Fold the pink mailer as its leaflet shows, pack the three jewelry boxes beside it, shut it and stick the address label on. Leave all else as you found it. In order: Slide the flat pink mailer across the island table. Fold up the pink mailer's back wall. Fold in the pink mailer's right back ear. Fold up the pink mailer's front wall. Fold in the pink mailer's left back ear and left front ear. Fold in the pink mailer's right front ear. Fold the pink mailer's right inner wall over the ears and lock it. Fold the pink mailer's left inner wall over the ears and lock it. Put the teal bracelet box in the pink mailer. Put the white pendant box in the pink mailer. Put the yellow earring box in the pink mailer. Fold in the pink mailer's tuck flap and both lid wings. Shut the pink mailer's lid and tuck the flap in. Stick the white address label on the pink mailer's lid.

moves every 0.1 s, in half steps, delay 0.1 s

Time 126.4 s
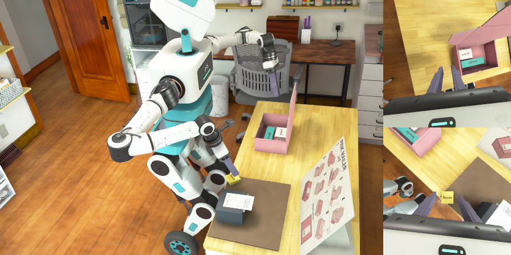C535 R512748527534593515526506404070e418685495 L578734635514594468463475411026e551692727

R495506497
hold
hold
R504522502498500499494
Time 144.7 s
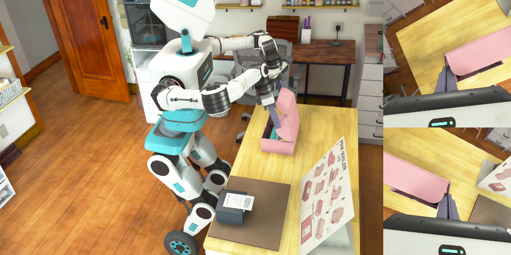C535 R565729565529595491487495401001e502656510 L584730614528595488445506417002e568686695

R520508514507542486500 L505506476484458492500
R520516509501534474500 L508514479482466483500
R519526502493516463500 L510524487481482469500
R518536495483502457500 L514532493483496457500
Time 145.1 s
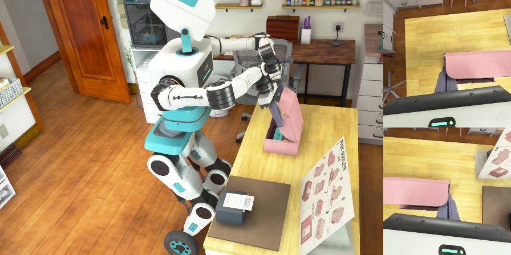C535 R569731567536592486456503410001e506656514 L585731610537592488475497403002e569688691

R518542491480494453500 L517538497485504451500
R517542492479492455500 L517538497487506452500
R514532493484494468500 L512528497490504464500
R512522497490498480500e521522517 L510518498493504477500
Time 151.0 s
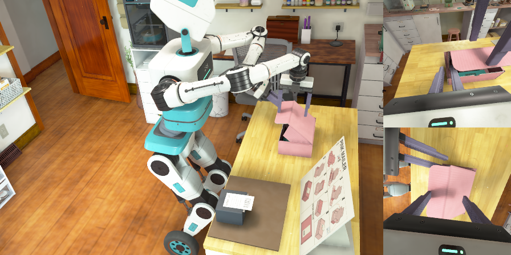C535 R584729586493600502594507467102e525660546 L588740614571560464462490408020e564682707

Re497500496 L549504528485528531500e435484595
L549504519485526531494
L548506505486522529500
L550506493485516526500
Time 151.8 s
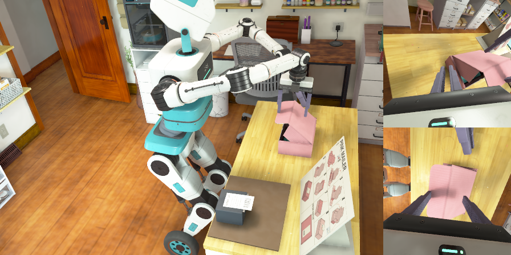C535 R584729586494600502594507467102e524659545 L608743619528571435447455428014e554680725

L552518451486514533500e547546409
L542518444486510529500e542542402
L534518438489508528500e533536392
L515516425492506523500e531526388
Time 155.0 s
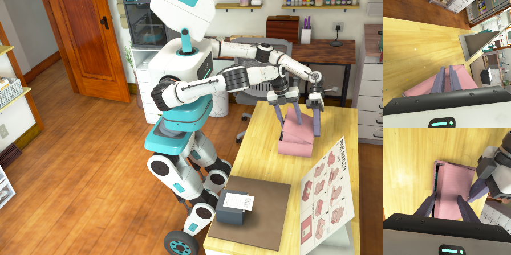C535 R585744586526596490590472467066e521655539 L609752572485563424465425444014e569695676

R501502498500500500500
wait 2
R495508502504500511510
R488516503508500521516
R482520505510500529500
R485520504511500534500
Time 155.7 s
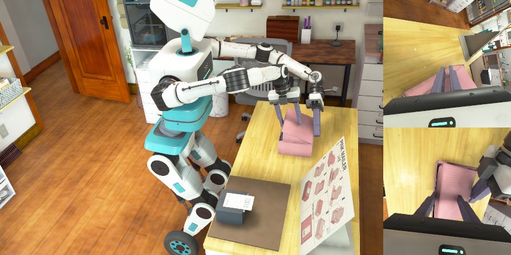C535 R584745587520598493592479466067e522657539 L609752572485563424465425444014e568695676

R492520503511500532500
R495524502511500527500
R496516500508500517500
R497504501 L501498503
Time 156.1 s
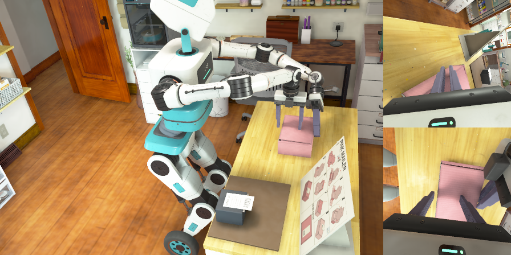C535 R582749587498600501594502466082e525666542 L609753572485563424465425444013e569695677

R497478501499500497500 L517478519
R497452501497500492500 L535458539503500499500
R499444502496500489500 L534454558511498496500
R499456502495500491500 L520462569516498494500
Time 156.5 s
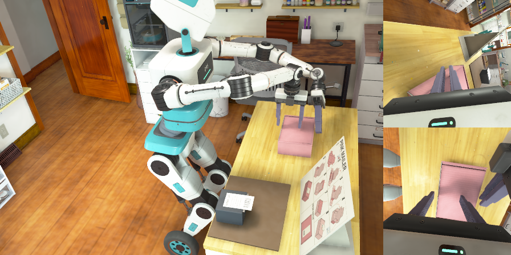C535 R582744587499600501594501466082e524663541 L613748576485564425465425444014e569693678

R500468500495500491500 L511470576519496493500
R500472500497500492500 L507472579521496492500
R500472500497500492500 L507472579521496492500
R500476500497500492500 L505474573520498494500
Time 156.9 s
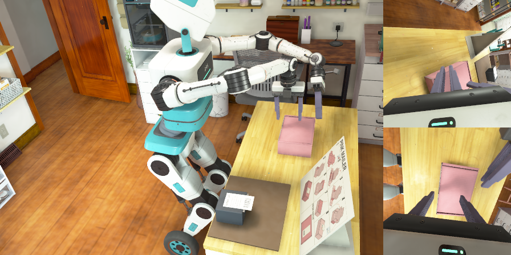C535 R582737587506600498594494466082e522657539 L616742590490573432464434434014e569683689

R500486500 L503486546512498497500
hold
R501500498
L501500498
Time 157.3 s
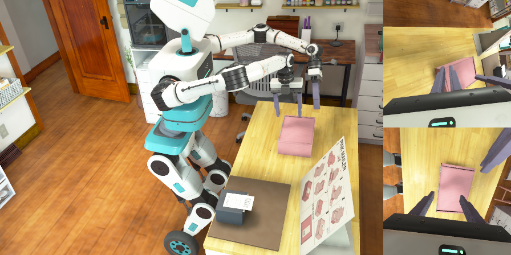C535 R581732587510599496593489466082e521654539 L616738602494580441463443427014e568677696

R495500496500504500460 L498498499501504498500
R481498469496526505500 L494498495504522486500
R466496440493550510500e484478483 L486496491508540477500
R457494427492562512500 L485494491511548472500
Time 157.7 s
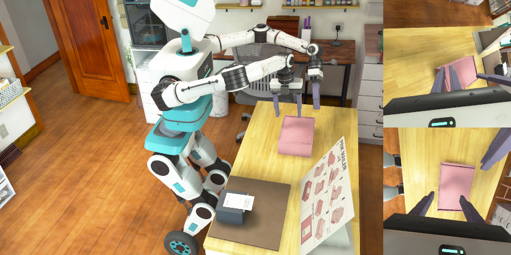C535 R580732585508600494590490459077e520653538 L616737602493581442455446429014e568677694

R455494426491562514500 L485494491511548472500
R455494426491562514500 L485496491511548472500
R455494426492562512500 L485498491510550474486
R455496426492562512500 L482500491509552476500e500482476
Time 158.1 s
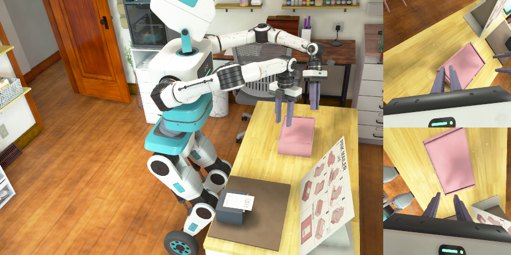C535 R570731568495599488563494422042e516649532 L613736600492587452423464447014e569675689

R457496427490562513500 L482502491509552476500e500482478
R460496426488562512500 L485502491508552477500e500490476
R460496426486560511500 L485504491509552480500e501494470
R461500424484560510500 L485506491511552481500e502500468
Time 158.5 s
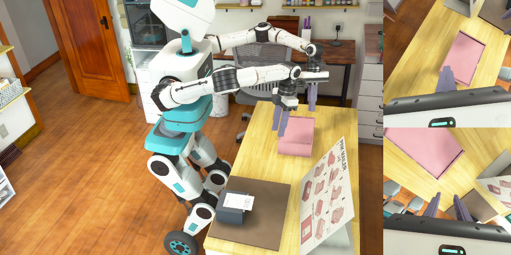C535 R561730552480597487521491403042e511648525 L609736598491592462403483481000e569672683

R462500422481560511500 L485508491511552481500e499500473
R464500421480560510500 L485508491511552481500e498492472
R467502420478558509500 L484508492510550483500
R469502421476556509500 L489504495505530489500
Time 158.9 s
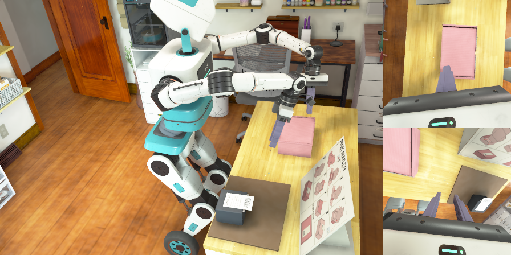C535 R553730535466593487476478405042e507648520 L605738596492596473402498520000e569671677

R471502422473556510500e496520480 L496500498502510496500
R471504420471556510500 L502500501
R472508418470554512500
R474508419468552511500
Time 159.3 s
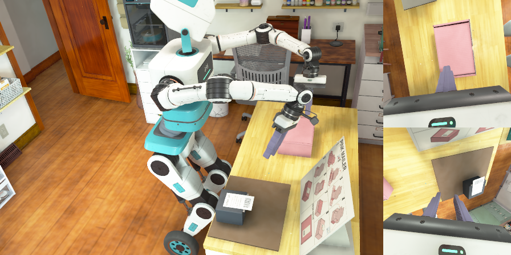C535 R546731518454588487442459430042e505651516 L604738595494597477406502533000e569670675

R476508420465552512500e512538494
R476508420465552512500
R474510419466552511500
R474512419464550510500e516554499
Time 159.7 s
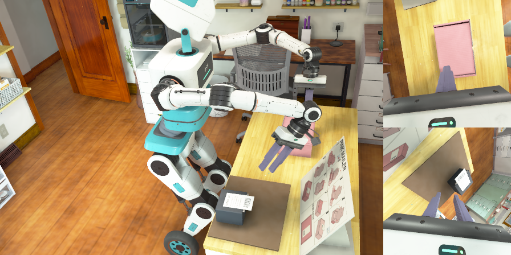C535 R540732500441580488426440470042e508659515 L604738595493597477406502533000e569670675

R471516422464548510500e514564498
R456532433472540509500e501556485
R449542449480530506500e485538475
R464530472489516504500e488518483
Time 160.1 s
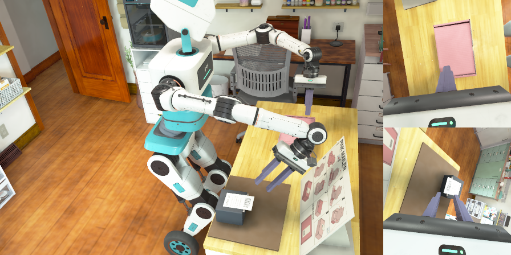C535 R535735485433573492426433509042e510671513 L604738595493597477406502533000e569670675

Re496506494
hold
hold
R487514498500500500500
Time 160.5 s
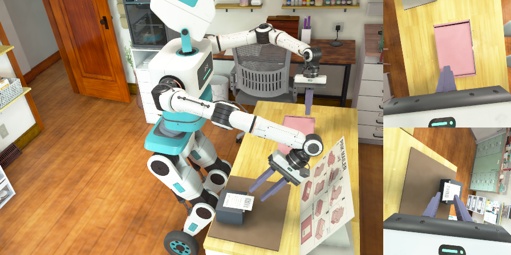C535 R529740480430571494430432521042e508674511 L604738595493597477406502533000e569670675

R473526496
R470530497
R474526499
R477524498
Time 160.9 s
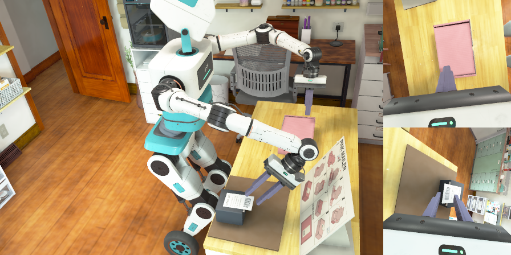C535 R524745479430571494430432521042e504673507 L604738595493597477406501533000e569670675

R479520497
R487504500501502503500
R496484500
R500476500500500500500
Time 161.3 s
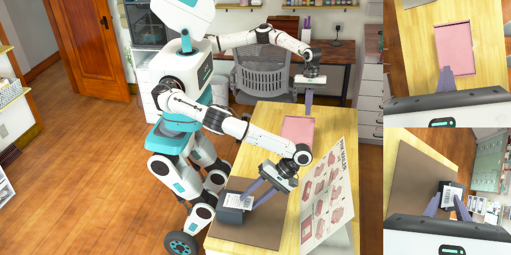C535 R520748479429571495430432522042e501673504 L604738595493597477406502533000e569670675

R500476500500500500460
R500484500500500500460
R500494500500500500460
R500498500500500500461
